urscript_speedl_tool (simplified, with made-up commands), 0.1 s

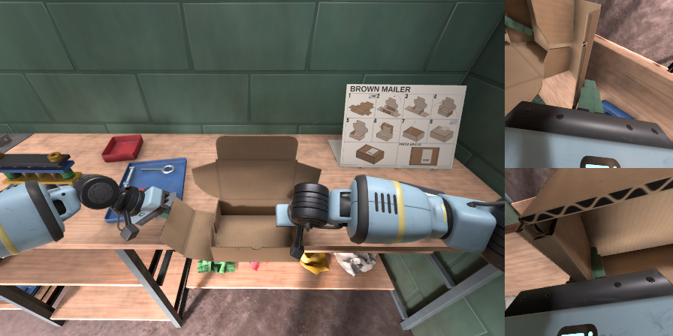R 115 508 367, 2 89 45, -100 2 0, 9. L -198 483 365, 62 75 24, -77 64 1, 0. Base. Head 0 40. Camera 528, 0 64 77, 100 0 0

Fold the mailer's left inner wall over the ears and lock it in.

right: speedl(in_tool([0.000, 0.000, 0.000, 0.00, 0.00, 0.00]), a=5)
right: rq_move(239)
left: speedl(in_tool([-0.004, -0.020, 0.002, -0.05, -0.06, -0.02]), a=5)
left: rq_move(220)
set_base([0.000, 0.000, 0.00])
set_head([0.00, 0.00])
